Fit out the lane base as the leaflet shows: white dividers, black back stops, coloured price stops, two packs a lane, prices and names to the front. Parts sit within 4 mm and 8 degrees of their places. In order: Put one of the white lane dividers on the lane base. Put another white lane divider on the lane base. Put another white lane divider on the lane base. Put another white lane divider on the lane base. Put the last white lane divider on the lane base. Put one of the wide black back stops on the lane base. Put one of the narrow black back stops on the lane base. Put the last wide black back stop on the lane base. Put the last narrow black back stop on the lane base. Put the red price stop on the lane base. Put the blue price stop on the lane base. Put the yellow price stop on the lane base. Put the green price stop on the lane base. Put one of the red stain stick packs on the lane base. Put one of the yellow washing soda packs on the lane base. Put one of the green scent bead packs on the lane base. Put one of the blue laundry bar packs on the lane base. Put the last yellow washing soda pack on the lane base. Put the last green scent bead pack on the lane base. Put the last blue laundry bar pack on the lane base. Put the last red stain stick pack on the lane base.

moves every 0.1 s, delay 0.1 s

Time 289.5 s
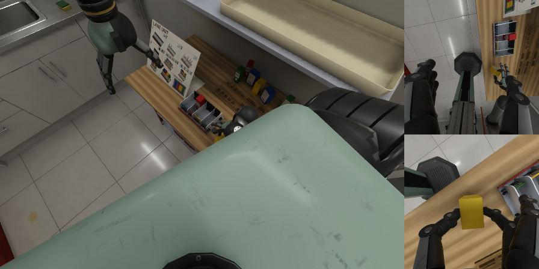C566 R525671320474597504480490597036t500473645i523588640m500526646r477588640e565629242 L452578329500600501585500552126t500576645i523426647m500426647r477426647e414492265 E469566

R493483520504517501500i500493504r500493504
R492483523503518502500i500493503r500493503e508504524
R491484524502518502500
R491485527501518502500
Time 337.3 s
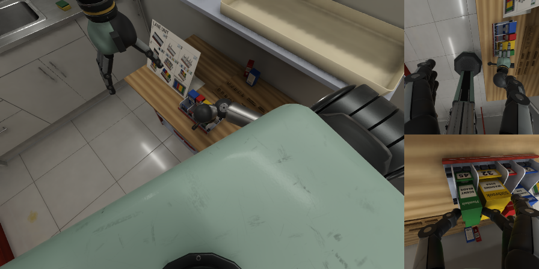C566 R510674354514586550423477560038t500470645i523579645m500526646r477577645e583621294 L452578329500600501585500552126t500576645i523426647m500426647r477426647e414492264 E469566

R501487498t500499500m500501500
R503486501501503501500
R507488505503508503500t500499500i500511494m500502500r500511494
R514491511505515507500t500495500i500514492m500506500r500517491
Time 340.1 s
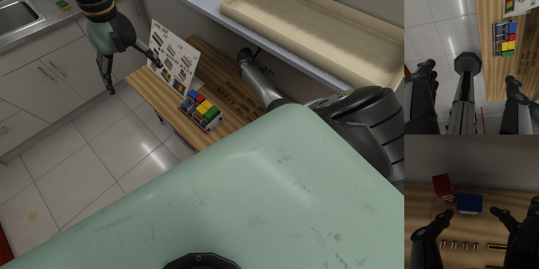C566 R583670432550576541571491430069t500456645i523602629m500543646r477602629e567612320 L452578329500600501585500552126t500576645i523426647m500426647r477426647e414492263 E469566

R507501508505510504500
R503500502503504502500
hold
R500498498500500500500
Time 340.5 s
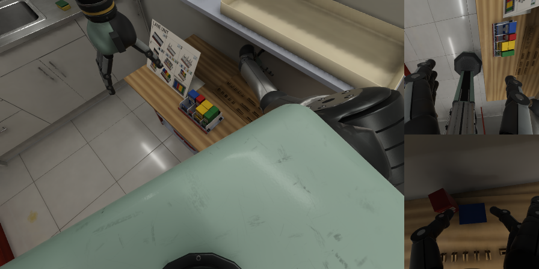C566 R585671434550576540564498423069t500456645i523602629m500543646r477602629e564610323 L452578329500600501585500552126t500576645i523426647m500426647r477426647e414492263 E469566

hold
hold
hold
hold
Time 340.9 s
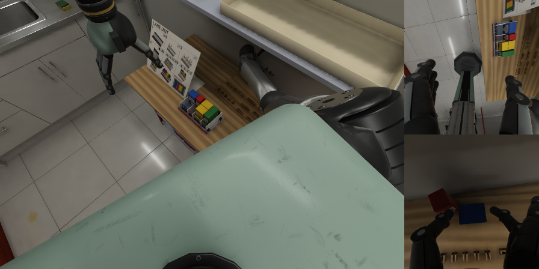C566 R585671435551577540564498423069t500456645i523602629m500543646r477602629e563610323 L452578329500600501585500552126t500576645i523426647m500426647r477426647e414492263 E469566

R499498498
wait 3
R499502497
R499506497
R500510497
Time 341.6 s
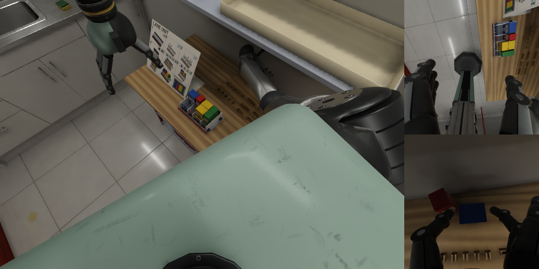C566 R585672434550577540564498423069t500456645i523602629m500543646r477602629e563610323 L452578329500600501585500552126t500576645i523426647m500426647r477426647e414492263 E469566

R500512498t500502500m500498500
R499511498t500505500m500495500
R499507498
R499503498t500505500m500495500
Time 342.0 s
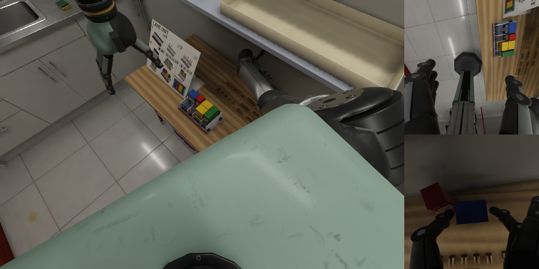C566 R585677434551577540564497423064t500458645i523602629m500540646r477602629e560610324 L452578329500600501585500552126t500576645i523426647m500426647r477426647e414492263 E469566

Rt500505500m500495500
Rt500505500m500495500
Rt500505500m500500501
Rt500501500m500499500
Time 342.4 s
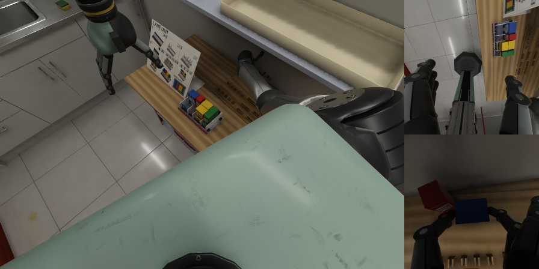C566 R585678434551577540564498423056t500463645i523602629m500536647r477602629e560610324 L452578329500600501585500552126t500576645i523426647m500426647r477426647e414492263 E469566

Rt500507499i500498502m500488498r500498502
Rt500514497i500494505m500476494r500494505
Rt500520495m500469491
R500494498500499500500i500494505r500494505
R499489495t500521495i500494505m500470491r500494505
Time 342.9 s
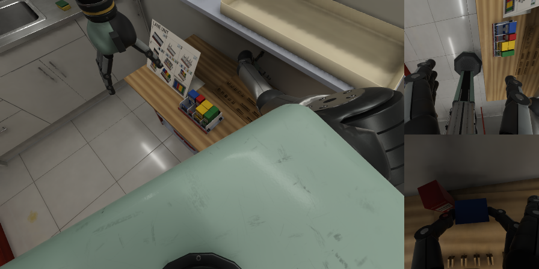C566 R585678434550577540564497423052t500464645i523597634m500534646r477597633e561610324 L452578329500600501585500552126t500576645i523426647m500426647r477426647e414492263 E469566

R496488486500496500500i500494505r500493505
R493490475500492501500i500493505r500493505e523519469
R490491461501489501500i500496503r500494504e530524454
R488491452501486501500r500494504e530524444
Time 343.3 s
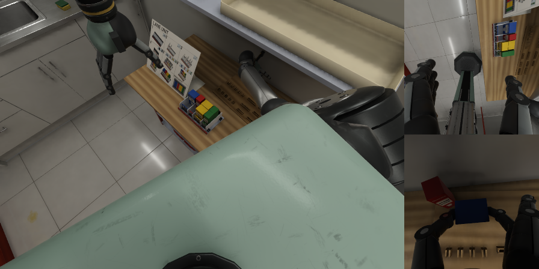C566 R583674427546577544571498429052t500465645i523590639m500534646r477590639e571618309 L452578328500600501585500552126t500576645i523426647m500426647r477426647e414492263 E469566

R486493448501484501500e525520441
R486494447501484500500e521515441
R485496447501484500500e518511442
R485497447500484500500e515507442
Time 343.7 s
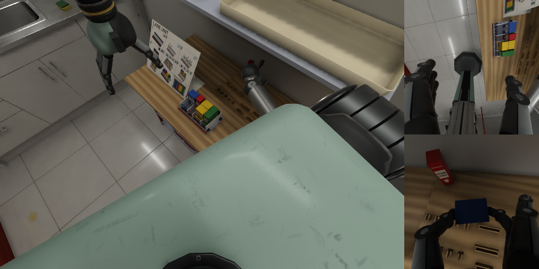C566 R576672406534576555585499448052t500465645i523589640m500534646r477585642e581625284 L452578329500600501585500552126t500576645i523426647m500426647r477426647e414492264 E469566

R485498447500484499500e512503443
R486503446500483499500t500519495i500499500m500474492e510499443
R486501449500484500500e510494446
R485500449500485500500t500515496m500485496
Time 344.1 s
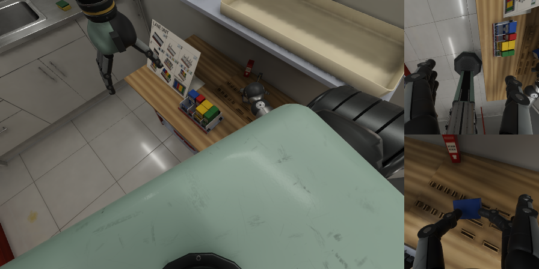C566 R569671384521576562596498471009t500481641i523588640m500508639r477585643e587624259 L452578329500600501585500552126t500576645i523426647m500426647r477426647e414492264 E469566

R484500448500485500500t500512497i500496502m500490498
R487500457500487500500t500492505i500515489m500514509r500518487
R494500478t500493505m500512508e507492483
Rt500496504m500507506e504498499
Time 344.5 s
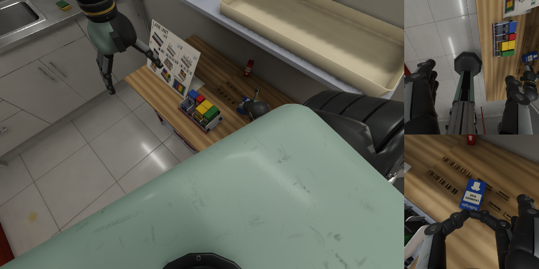C566 R563671365508576564599497490004t500486642i523594636m500507643r477593637e590619243 L452578329500600501585500552126t500576645i523426647m500426647r477426647e414492265 E469566

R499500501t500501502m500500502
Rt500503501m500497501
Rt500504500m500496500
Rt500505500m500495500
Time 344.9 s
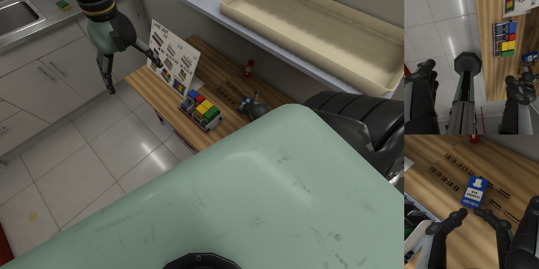C566 R562672365508576564600498490009t500484645i523602630m500510647r477602630e591619243 L452578329500600501585500552126t500576645i523426647m500426647r477426647e414492264 E469566

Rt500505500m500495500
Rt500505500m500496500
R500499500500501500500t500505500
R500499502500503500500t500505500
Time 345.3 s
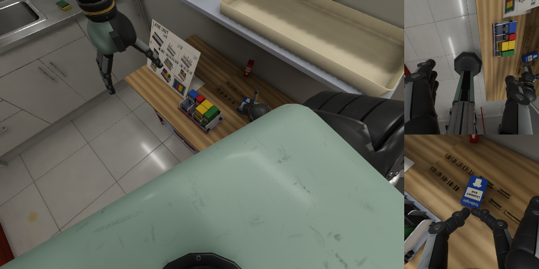C566 R563672365508576564599498490000t500489645i523602630m500505647r477602630e590619244 L452578329500600501585500552126t500576645i523426647m500426647r477426647e414492265 E469566

R500502506500506500500t500498500m500506500
R500506510499511500500t500493500m500509500
R500509513499515500500t500489500m500511500
R499511514500516499500t500488500m500512500
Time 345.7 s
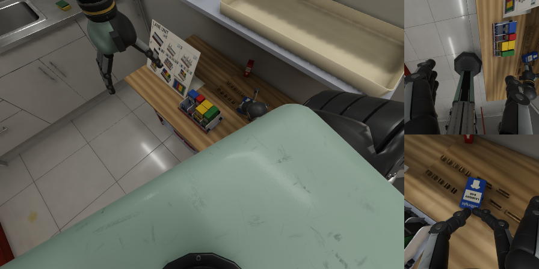C566 R563673369516577562597498478007t500487645i523602630m500511647r477602629e588623251 L452578329500600501585500552126t500576645i523426647m500426647r477426647e414492265 E469566

R500512514500516499500t500488500m500512500
R501512514500516499500t500488500m500512500
R501510511501513499500t500487500m500512500
R501507506501509499500t500487500m500512500
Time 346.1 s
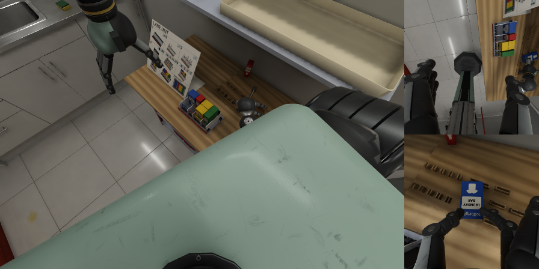C566 R564679375530576557590498456034t500474645i523602630m500525647r477602629e586625266 L452578329500600501585500552126t500576645i523426647m500426647r477426647e414492264 E469566

R500504503t500487500m500512500
R499501500500501499500t500487500m500512500
Rt500489500m500510500
R500499499
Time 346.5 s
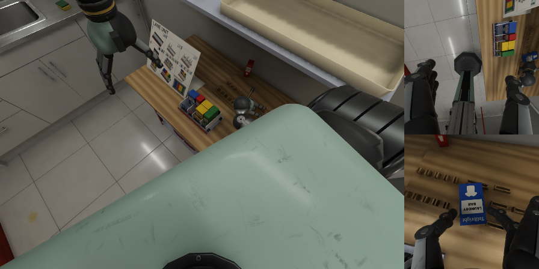C566 R564681377535575556587497451062t500460645i523602630m500539647r477602629e585625270 L452578329500600501585500552126t500576645i523426647m500426647r477426647e414492264 E469566

hold
hold
hold
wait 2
R501504500501501500500
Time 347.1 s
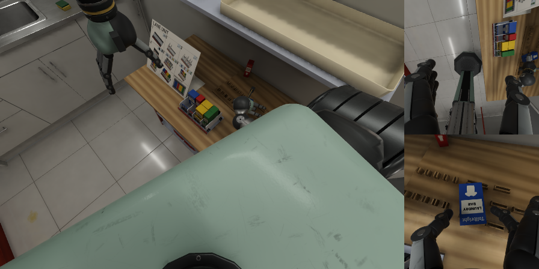C566 R564681377535575556587497451072t500454645i523602630m500544647r477602629e585626270 L452578329500600501585500552126t500576645i523426647m500426647r477426647e414492264 E469566

R502511500
R501516500
R500518499t500501500m500499500e493503497
R499517498t500504500m500495500e494503499
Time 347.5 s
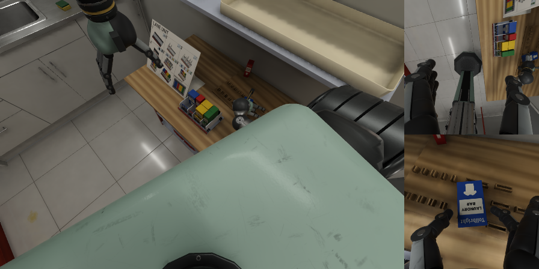C566 R565687377535575556586497450072t500454645i523602630m500544647r477602629e581627269 L452578329500600501585500552126t500576645i523426647m500426647r477426647e414492264 E469566

R500513498e494502499
R500507498t500504500m500495500e496502499
Rt500504500m500495500e498501500
Rt500504500m500495500
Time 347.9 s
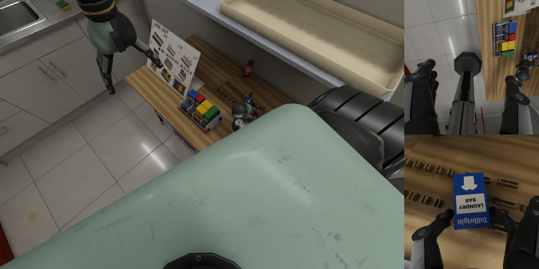C566 R565692377535575556586497450063t500458645i523602630m500539647r477602629e580628268 L452578329500600501585500552126t500576645i523426647m500426647r477426647e414492264 E469566

Rt500504500m500495500
R499499499t500505500m500495500
Rt500505500m500500499
Rt500501499m500498499
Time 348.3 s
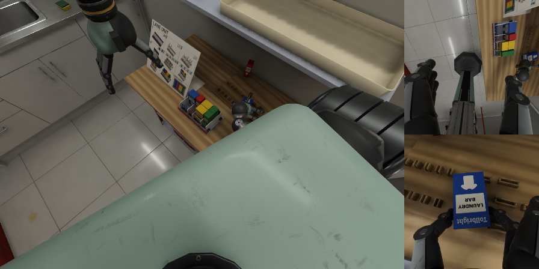C566 R565692377535575556586497450056t500462645i523602630m500535647r477602629e580628268 L452578329500600501585500552126t500576645i523426647m500426647r477426647e414492264 E469566

R500498499t500510498i500499501m500483496r500498502
R500495499t500519495i500496504m500468491r500495504
R500490499t500526492i500493506m500460485r500494505
R500486499i500493506r500494505
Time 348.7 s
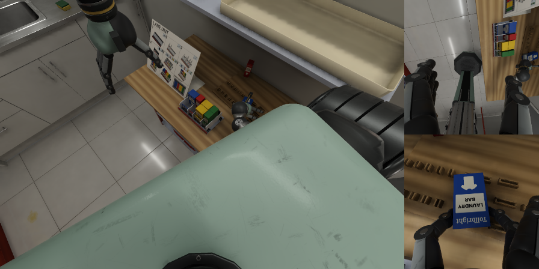C566 R565690377535575556586497450052t500463645i523599633m500533646r477598633e580627268 L452578329500600501585500552126t500576645i523426647m500426647r477426647e414492264 E469566

R500484499t500527492i500493505m500461485r500494505
R500482499i500493505r500494505
R500483498r500494504e508496505
R500489498i500494504r500496503e506497504
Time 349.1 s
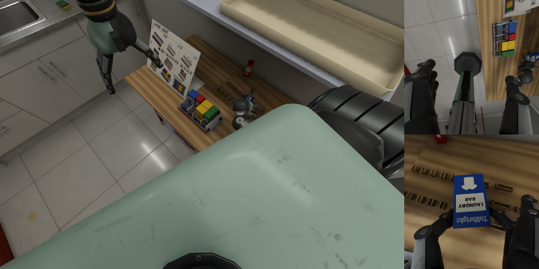C566 R565683377535575556586497450051t500464645i523591639m500533646r477591638e583626269 L452578329500600501585500552126t500576645i523426647m500426647r477426647e414492264 E469566

Re501499503
Ri500496502r500497502
Ri500497501r500499501
Ri500497501
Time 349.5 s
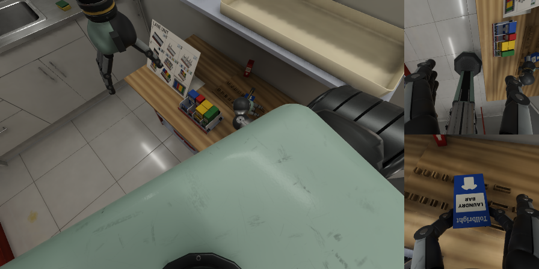C566 R565683377535575556586497450051t500464645i523585642m500533646r477589640e584626269 L452578329500600501585500552126t500576645i523426647m500426647r477426647e414492264 E469566

Ri500496502
R499495499i500495503
R499489499500499500500
R493483500497495497500
R484479500494489493500
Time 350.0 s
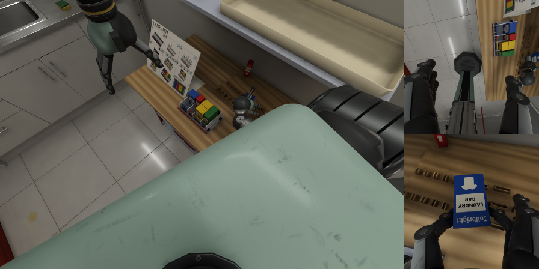C566 R564680377535575556587496451051t500464645i523580645m500533646r477588641e586625272 L452578329500600501585500552126t500576645i523426647m500426647r477426647e414492264 E469566

R474476501491483490500e521482546
R467476502488478487500e520475558
R463476502487475484500
R461476501487473483500
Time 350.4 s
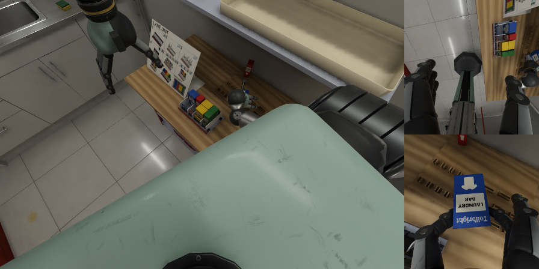C566 R552671378533578554594475478051t500464645i523579645m500533646r477588641e594614295 L452578329500600501585500552126t500576645i523426647m500426647r477426647e414492264 E469566

R460475501488472483500
R458475501490472482500
R457475501491472482500
R457476501491472483500
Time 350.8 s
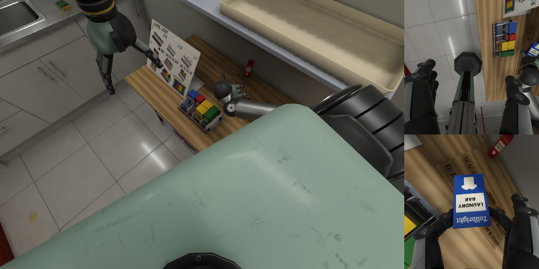C566 R535661379533578554584450521051t500464645i523579645m500533646r477588641e591606312 L452578329500600501585500552126t500576645i523426647m500426647r477426647e414492264 E469566

R456479500491472483500
R456481499491472483500
R456483499491472484500
R456486498491472484500
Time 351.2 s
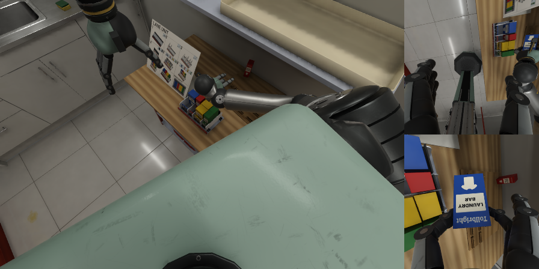C566 R516653380531577556551437558051t500464645i523579645m500533646r477588641e580608319 L452578329500600501585500552126t500576645i523426647m500426647r477426647e414492264 E469566

R457489497491472485500
R458492496490472485500
R460495497490472484500
R461498497491473483500
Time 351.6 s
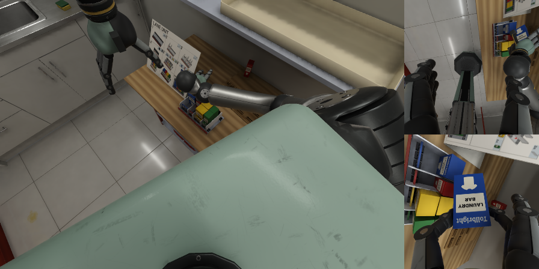C566 R498650379526579556507441580051t500464645i523579645m500533646r477588641e565612320 L452578329500600501585500552126t500576645i523426647m500426647r477426647e414492264 E469566

R465503498491474482500
R469506498491475480500
R475510499491477478500
R480514501491479476500
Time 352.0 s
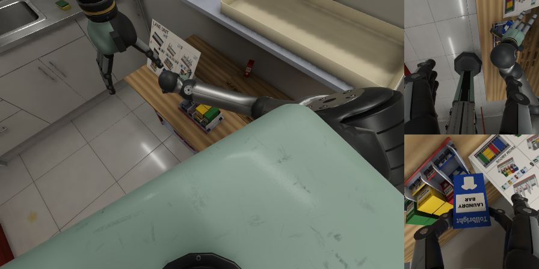C566 R484652379528579555460458581051t500464645i523579645m500533646r477588641e551614321 L452578329500600501585500552126t500576645i523426647m500426647r477426647e415492264 E469566

R485516502491482475500
R490517502491485476500
R494515501493490481500
R497512500495494488500
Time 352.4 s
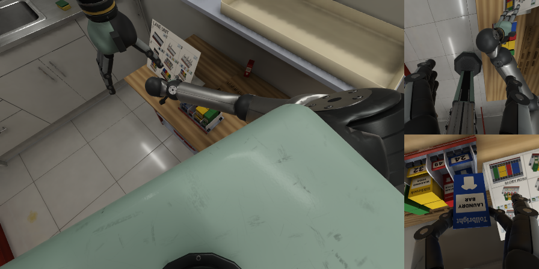C566 R478660380543574552431490571051t500464645i523579645m500533646r477588641e538612322 L452578329500600501585500552126t500576645i523426647m500426647r477426647e415492264 E469566

R499507500498497494500
hold
R500498499500500500500
hold
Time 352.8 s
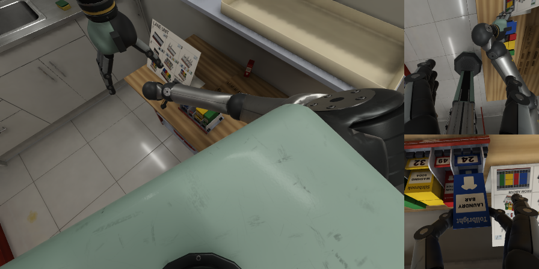C566 R478663381547571552427498569051t500464645i523579645m500533646r477588641e535612322 L452578329500600501585500552126t500576645i523426647m500426647r477426647e415492264 E469566

hold
hold
hold
R500500499
hold
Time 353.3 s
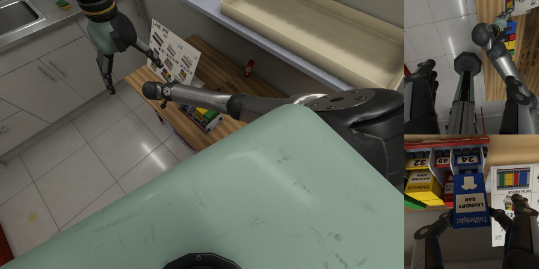C566 R478663381547571552427498569051t500464645i523579645m500533646r477588641e535612322 L452578329500600501585500552126t500576645i523426647m500426647r477426647e415492264 E469566

hold
hold
R503501501501500499500
R506503504502500498500
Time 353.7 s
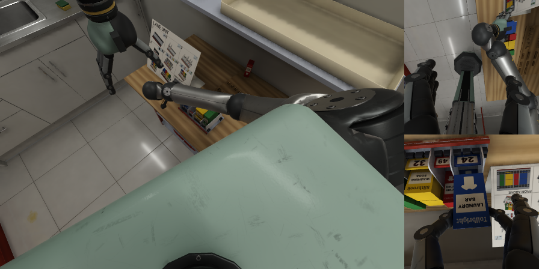C566 R478664381548571552427498569051t500464645i523579645m500533646r477588641e535611322 L452578329500600501585500552126t500576645i523426647m500426647r477426647e415492264 E469566

R506507504502501499500
R505511503502501499500
R503513501
R502513500
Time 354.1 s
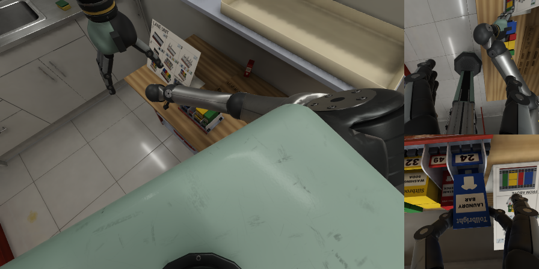C566 R481669383550569553428498570051t500464645i523579645m500533646r477588641e535611323 L452578329500600501585500552126t500576645i523426647m500426647r477426647e415492264 E469566

R501517499
R501521500
R500520500
R500517499
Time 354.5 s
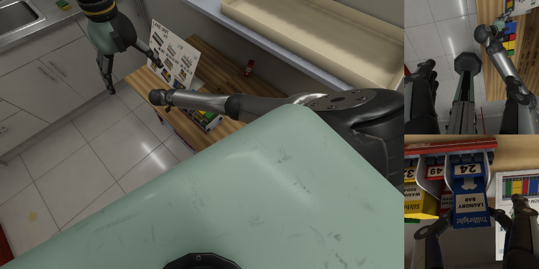C566 R481677384550569553428498569051t500464645i523579645m500533646r477588641e532611322 L452578329500600501585500552126t500576645i523426647m500426647r477426647e415492264 E469566

R500514498
R500511498
R500506498
hold
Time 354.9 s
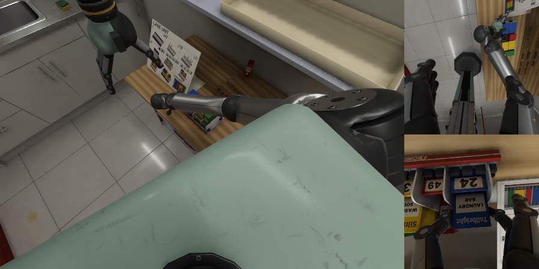C566 R481682384550569553428498570051t500464644i523579645m500533646r477588641e530612321 L452578329500600501585500552126t500576645i523426647m500426647r477426647e415492264 E469566

hold
R500501499
Rt500520495m500469490
Rt500507499m500489498r500501500
Rt500499500m500500501
R500500499m500501500
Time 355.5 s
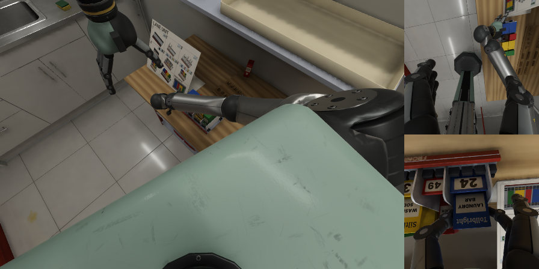C566 R481682384549569553428498569053t500463644i523579645m500534646r477588641e530612321 L452578329500600501585500552126t500576645i523426647m500426647r477426647e415492264 E469566

hold
Rt500500499m500501500
Rt500498500m500502500
R501498498t500496500i500508496m500505500r500504497
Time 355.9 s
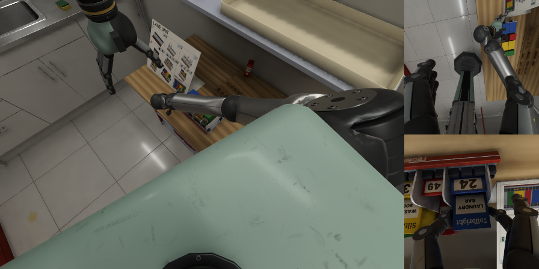C566 R481683384549569553428498569057t500461644i523579645m500536647r477588640e530612321 L452578329500600501585500552126t500576645i523426647m500426647r477426647e415492264 E469566

R501497498t500495501i500513492r500509493
R501494499t500497501i500512492r500511492
R500489499t500499500i500511493r500510493
R500479499t500501500i500512491r500506495
